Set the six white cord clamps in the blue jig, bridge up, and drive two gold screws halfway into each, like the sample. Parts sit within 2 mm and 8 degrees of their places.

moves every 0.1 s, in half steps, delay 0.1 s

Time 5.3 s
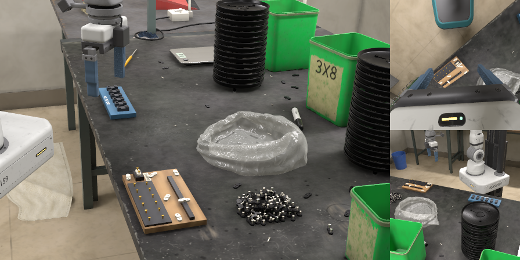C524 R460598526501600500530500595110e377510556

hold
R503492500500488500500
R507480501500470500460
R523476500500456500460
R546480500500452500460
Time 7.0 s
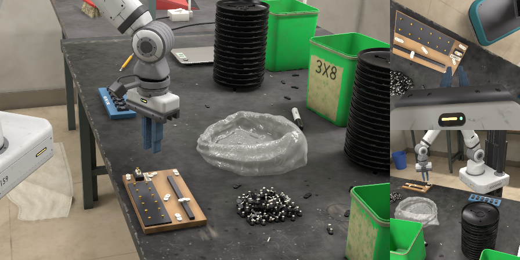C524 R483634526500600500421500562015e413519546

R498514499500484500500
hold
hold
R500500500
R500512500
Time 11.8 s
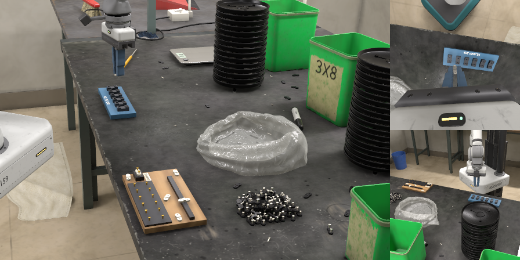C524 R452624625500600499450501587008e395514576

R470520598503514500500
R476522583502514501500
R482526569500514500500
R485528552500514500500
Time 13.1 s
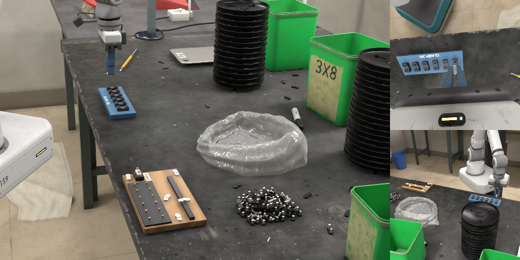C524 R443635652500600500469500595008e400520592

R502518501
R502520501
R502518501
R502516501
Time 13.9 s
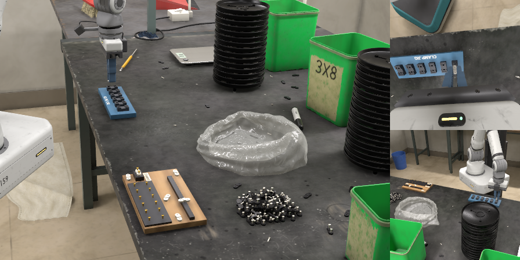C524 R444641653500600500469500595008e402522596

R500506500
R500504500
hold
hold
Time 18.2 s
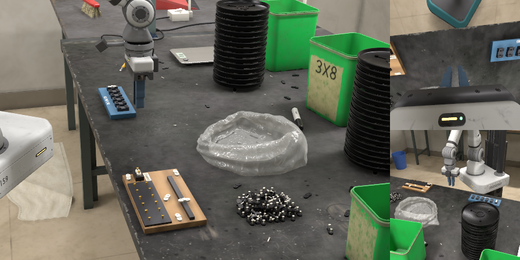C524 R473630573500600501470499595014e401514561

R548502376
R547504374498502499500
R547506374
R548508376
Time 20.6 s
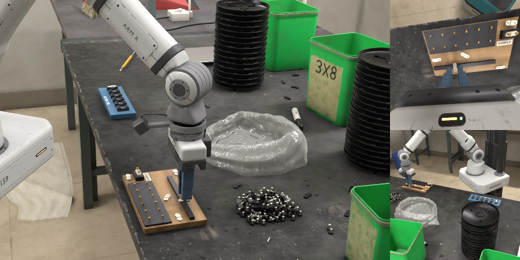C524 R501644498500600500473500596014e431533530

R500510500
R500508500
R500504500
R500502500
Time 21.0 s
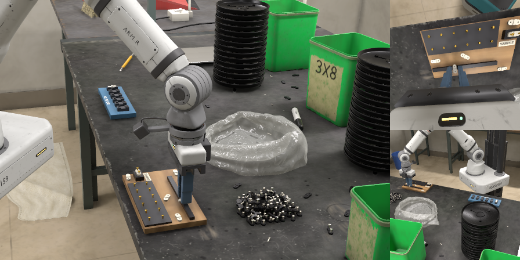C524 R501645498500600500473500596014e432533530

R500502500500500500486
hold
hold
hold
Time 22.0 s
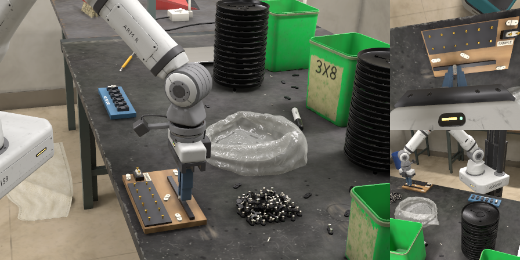C524 R501642498500600500473500596008e430531532

R470464578500498500500
R461470599
R456478615
R454482624
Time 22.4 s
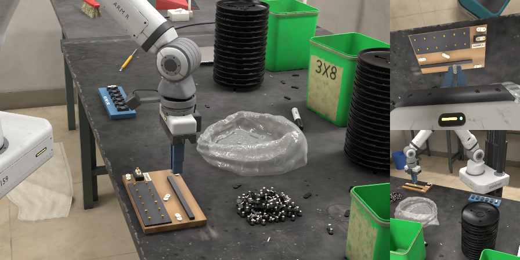C524 R494635516501600499472501596008e420523543

R453486626
R452488627
R452492627502498501500
R452494627
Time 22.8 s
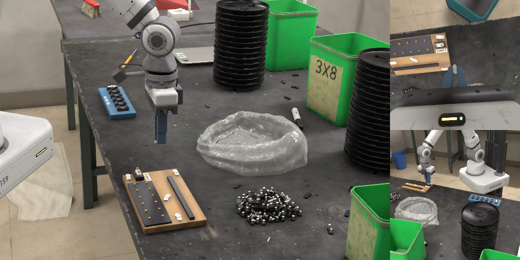C524 R484632543501600499472501596008e409517554

R454496628
R454496628
R454498628
R452500627500498500500
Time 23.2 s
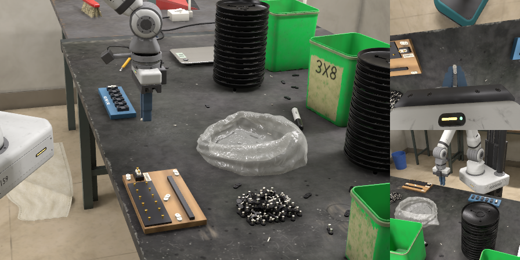C524 R474631570500600499471501596008e402514562

R454504628
R454506628
R454506628
R454508628
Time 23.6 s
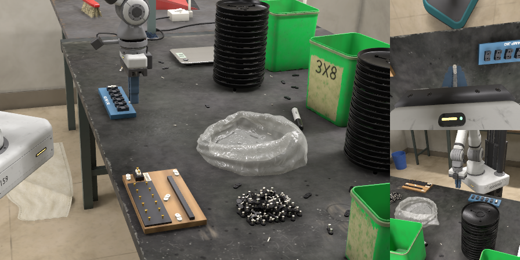C524 R464632597501600499470501596008e399514569

R455510627
R458514622
R461516612502498501500
R464518601
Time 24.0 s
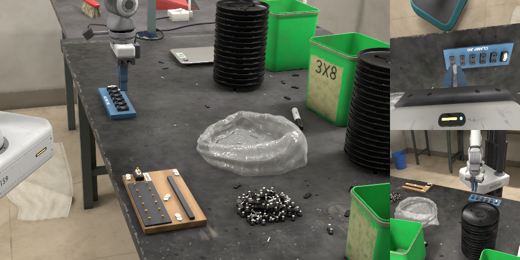C524 R455634623500600499470501595008e400516580

R468518587
R474520573
R481522557
R487524543
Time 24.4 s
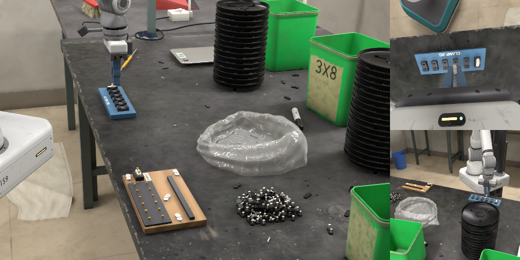C524 R448638640500600499470501595008e402520589

R492522527
R496518512501498498500
hold
R499502502
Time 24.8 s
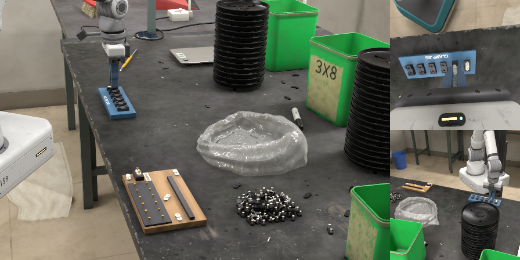C524 R446643645501600500469500595008e403521592

hold
hold
R501504498
R503508500
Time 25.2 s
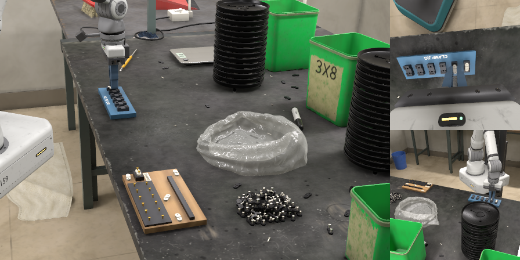C524 R446643645501600500469500595008e403521592

R502510501
R500508500
R500506500
R500506500
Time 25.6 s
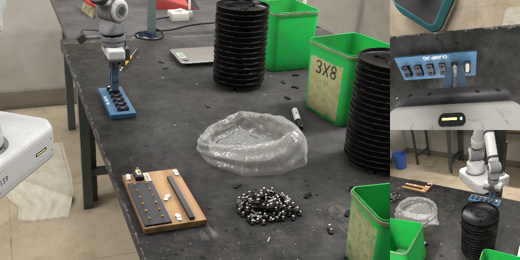C524 R447645645501600500469500595008e404522593

R500504500
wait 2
R500504500499500502510
R500504500499500502506
hold
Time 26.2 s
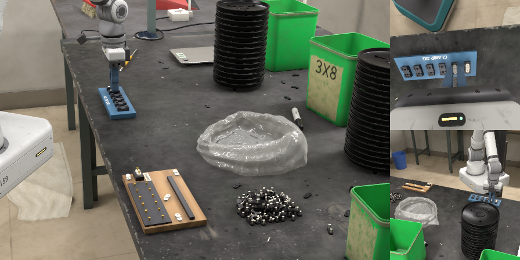C524 R447645645500600500469500595011e404522594

hold
R499502502
R499500502
R499498502
hold
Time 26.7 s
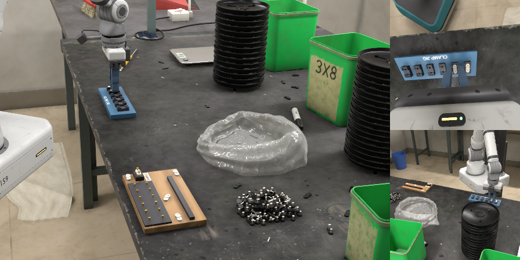C524 R447645645500600500469500595014e404522593

R500498500
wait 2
R501486498500514500500
R502470494500528500500
R510462475501534498500
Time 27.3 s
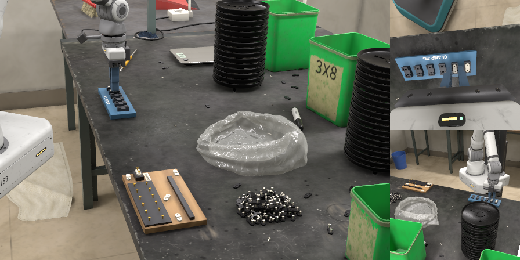C524 R447643645500600500475500597014e403521592

R520460452501534498500
R532464423500534500500
R542470403500536500500
R549478388500534500500
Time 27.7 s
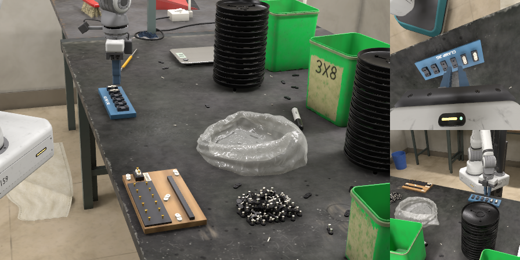C524 R452635633500600500500500600014e400517581

R550482380499534502500
R551486375499534502500
R551490375498534499500
R551494375498534499500
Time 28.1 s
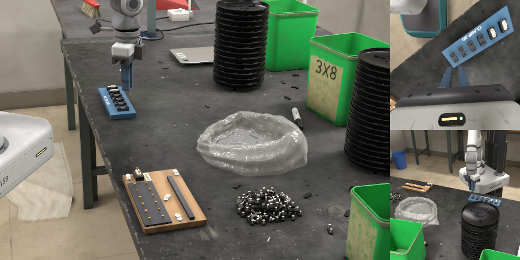C524 R463631607499600501525499597014e400515570

R554498375498534499500
R555500373498534499500
R554502375498534499500
R554504375497534500500
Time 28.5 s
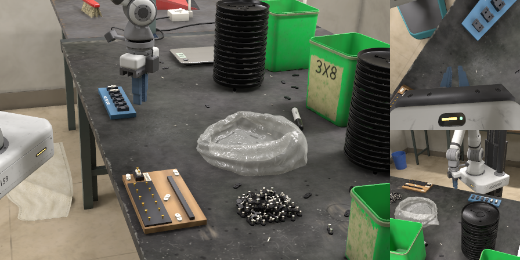C524 R473631581500600501549499587014e403515563

R554508375497532500500
R553512376498532499500
R549516381498534499500
R546518392497534500500
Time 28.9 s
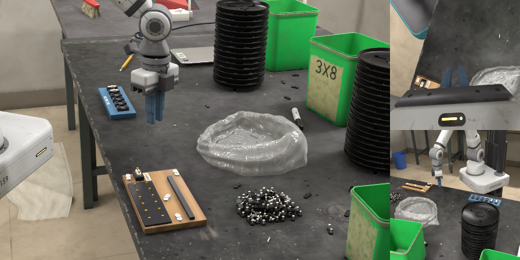C524 R484632555500600501569499573014e412518555

R542520403497534500500
R535522419498534499500
R530524432498534499500
R523526447498534499500
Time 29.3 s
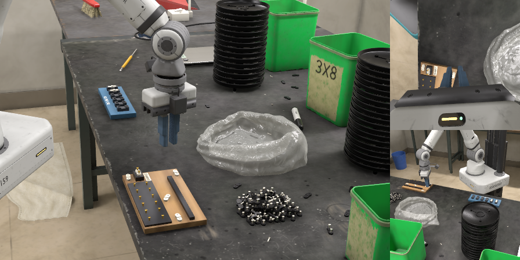C524 R492637536500600500585500553014e421522548

R517526462500532500500
R510522477500526500500
R506518489498516499500
R502510497498508499500
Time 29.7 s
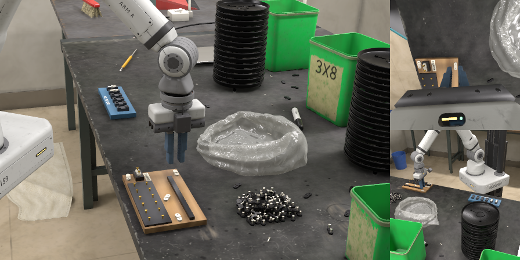C524 R496642529500600500594500534014e425525545

hold
hold
hold
R499506502500498500500
R499514502500496500500
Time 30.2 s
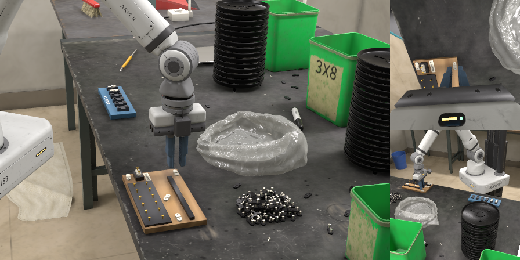C524 R496643528500600500595500532014e426526545

R500516500
R500512500
R500510500
R500508500
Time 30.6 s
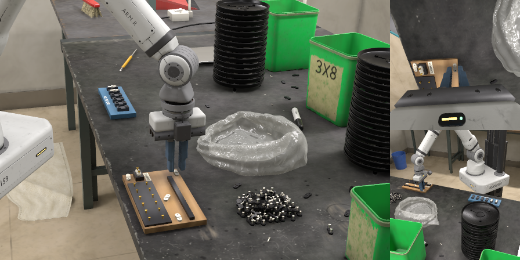C524 R496646528500600500594500534014e427527544

R500508500
R498506499
hold
R500502500500500500486
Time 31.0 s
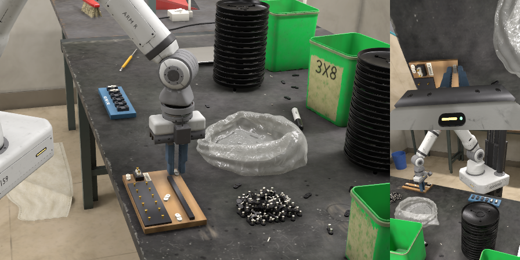C524 R496647528500600500594500534014e428527544

hold
hold
hold
hold
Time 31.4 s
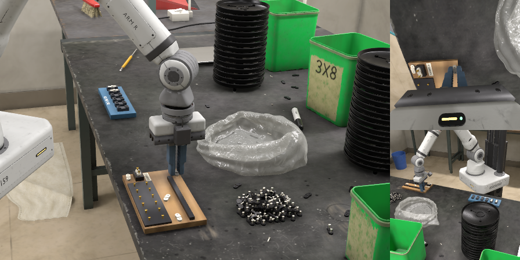C524 R496648528500600500594500534008e428527544

hold
hold
hold
R500486500
R498470503500498500500
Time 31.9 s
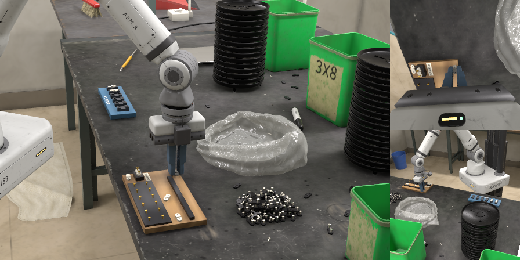C524 R496647528500600500594500534008e428527544

R491458518500486500500
R483454538500472500500
R473458565500464500500
R463464587500462500500
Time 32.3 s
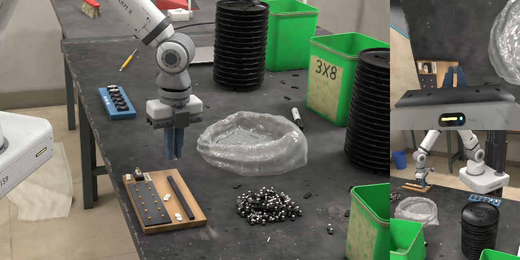C524 R492638536501600500587500549008e420522549

R455470604502462501500
R450476613502464501500
R449484618502464501500
R450488620502464501500
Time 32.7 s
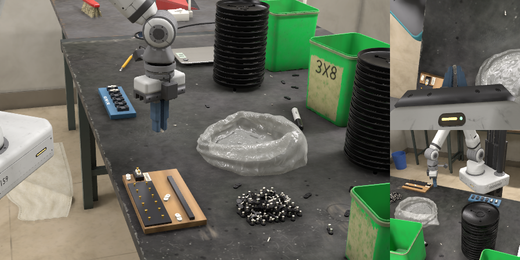C524 R482633559500600500570500571008e409517558

R450492620502464501500
R448494619500464500500
R447498621500464500500
R448500622502462501500
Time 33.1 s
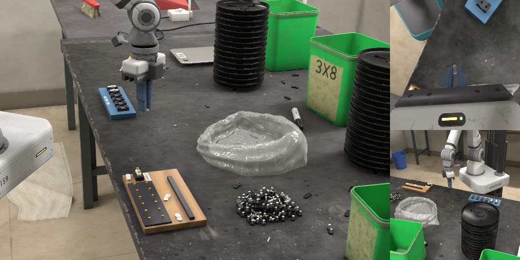C524 R471631585501600499549501587008e402515565

R450504620502462501500
R451506619502464501500
R451510616502464501500
R454514611502464501500
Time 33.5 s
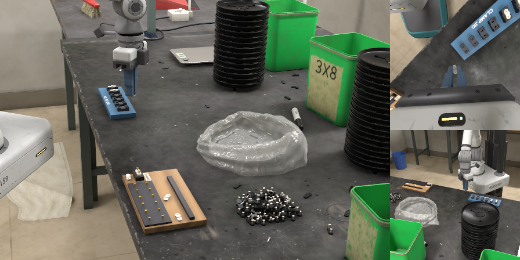C524 R461632610500600499524501597008e400515573

R457516601502464501500
R463518590502464501500
R468522577502464501500
R475524564502462501500
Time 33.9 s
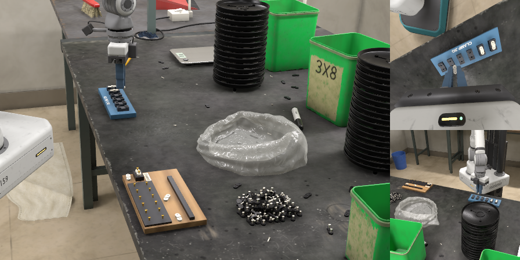C524 R453636629500600499497501600008e401517582

R480524548502462501500
R485524536502466501500
R491522521500474500500
R495518509501482498500
